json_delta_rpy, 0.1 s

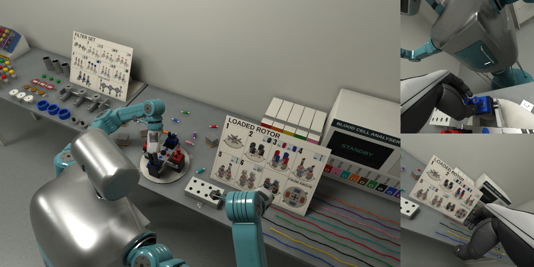R 399 -371 311, 0 0 -100, 100 0 0, 51, tips 15 14 124, 21 79 125, 4 80 125. L 392 116 125, -1 -3 -100, 67 75 -3, 20, tips 15 -29 124, 21 -64 125, 4 -65 125. Base. Camera 2 -539 1092, 48 48 -74, 70 -71 0

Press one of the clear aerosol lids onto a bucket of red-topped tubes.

{"left": {"position": {"x": 0.0, "y": 0.0, "z": 14.0}, "grip": 0.22}}
